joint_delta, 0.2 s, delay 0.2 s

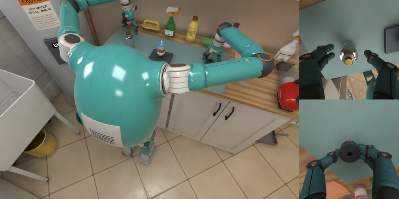R joints 68 81 -61 101 90 -81 -26, 461 -370 938, 6 1 -100, 48 88 4, 37, tips 0 -27 145, 12 28 146, -12 27 146. L joints 89 61 -65 99 93 -92 129, 489 188 1024, 8 -3 -100, -33 -95 0, 72, tips 0 46 145, 12 -43 146, -12 -44 147. Torso joints 482. Base. Camera -382 -283 1638, 52 20 -83, 36 -93 -1

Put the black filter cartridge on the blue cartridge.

R595454500570523428634485t500534485i500473490m500472490 L503503502503501498502501i500499500m500500500 T499 B500500500
